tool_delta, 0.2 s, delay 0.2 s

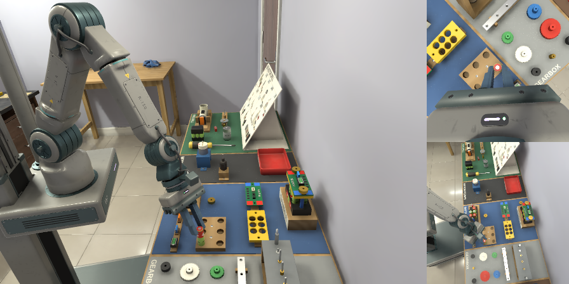R -78 556 557, 33 89 -31, -67 -1 -74, 17. Base. Camera 623, -3 48 88, 100 6 0

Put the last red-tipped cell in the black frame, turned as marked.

R524500453500500500496 B500500500
